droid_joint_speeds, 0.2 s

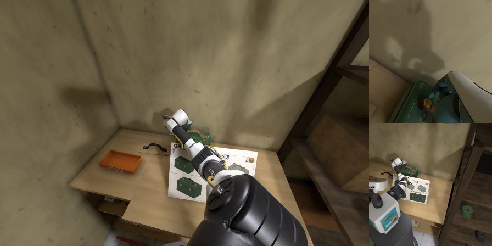R joints 30 39 55 5 -66 53, 473 -661 945, 0 1 -100, 36 -93 -1, 14, tips 15 27 124, 15 68 126, 6 43 68, -9 40 61, -21 39 55. Torso joints 451. Base. Head -54 37. Camera 41 -78 1568, 47 -65 -60, -81 -58 0

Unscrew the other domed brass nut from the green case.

[0.57, -0.26, -0.78, -0.74, -0.31, 1.03, 0.86, 0.000, 0.000, 0.000, 0.000, 0.000, 0.000, 0.000, 0.000, 0.000, 0.000, 0.000, 0.000, 0.000, 0.001, 0.006, 0.000, 0.000, 0.000, 0.00, 0.00, 0.00]
